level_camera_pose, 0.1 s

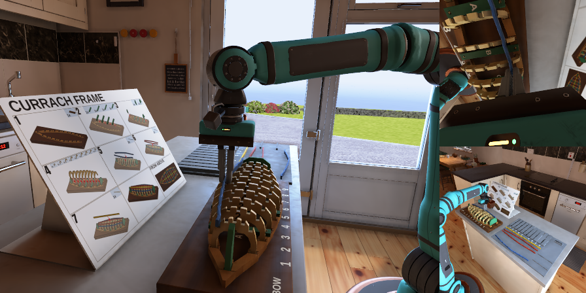R 20 210 606, 0 100 0, -99 0 14, 4. Camera 309, 1 23 97, 100 -3 0
R505553401500600500401500514004

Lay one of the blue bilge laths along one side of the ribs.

R505554401500600500401500514000
